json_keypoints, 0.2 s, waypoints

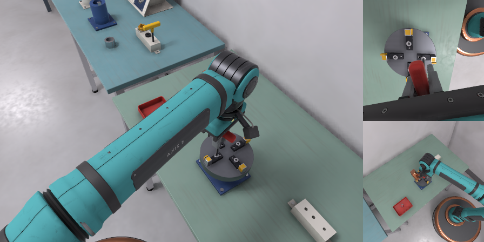R 514 95 203, 0 0 -100, -98 -20 0, 17. Camera 209 -169 779, 35 51 -78, 82 -57 0
{"arm": {"points": [513.8, 94.5, 323.2, 532.2, 98.2, 203.2, 495.6, 90.9, 203.2]}}

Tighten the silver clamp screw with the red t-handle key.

{"arm": {"points": [515.2, 93.1, 319.9, 519.5, 102.6, 200.0, 509.4, 84.9, 199.9]}}
